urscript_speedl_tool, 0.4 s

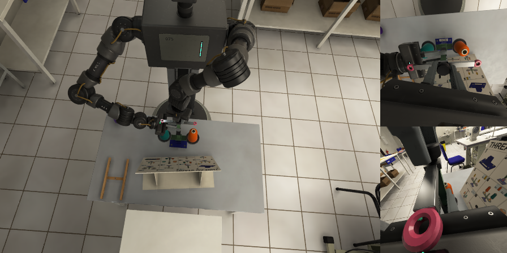R -8 1156 492, 96 28 -6, -6 0 -100, 15. L -6 1064 494, -1 100 0, 94 1 -35, 31. Base. Camera 1388, 4 92 40, 100 -5 0

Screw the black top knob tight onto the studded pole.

speedl(in_tool([0.000, 0.000, 0.000, 0.00, 0.00, 0.00]), a=5) # right
rq_move(255) # right
speedl(in_tool([0.000, 0.000, 0.000, -0.02, 0.01, -0.14]), a=5) # left
rq_move(149) # left
set_base([0.000, 0.000, 0.000])
